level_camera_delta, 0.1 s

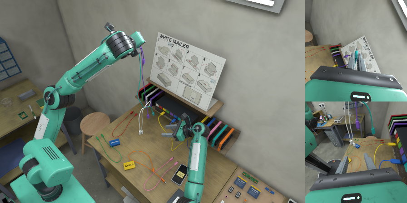R 68 934 741, -82 46 35, 40 0 92, 50. L -71 447 822, 20 47 86, 81 -57 12, 8. Base. Camera 1256, -1 69 72, 100 1 0

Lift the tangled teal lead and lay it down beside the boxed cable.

R500500500500500500500 L500500500500500500492 B500500500
